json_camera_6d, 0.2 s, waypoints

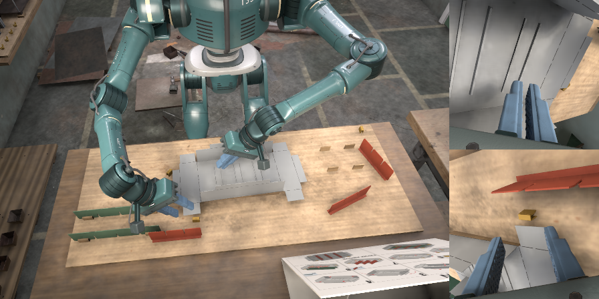R -113 158 831, 58 43 69, -80 44 40, 44. L -7 42 918, -57 55 61, -79 -18 -58, 6. Base. Camera 833, -2 -61 -80
{"right": {"position": [-0.113, 0.158, 0.831], "rotation": [0.129, 0.787, -0.603, -0.802, 0.440, 0.403], "gripper": 0.044}, "left": {"position": [-0.007, 0.042, 0.918], "rotation": [0.213, 0.814, -0.541, -0.791, -0.181, -0.584], "gripper": 0.006}, "base": [0.000, 0.000, 0.000]}

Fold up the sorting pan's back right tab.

{"right": {"position": [-0.113, 0.160, 0.833], "rotation": [0.125, 0.791, -0.599, -0.800, 0.438, 0.411], "gripper": 0.044}, "left": {"position": [-0.013, 0.047, 0.913], "rotation": [0.193, 0.810, -0.554, -0.869, -0.121, -0.480], "gripper": 0.041}, "base": [0.000, 0.000, 0.000]}
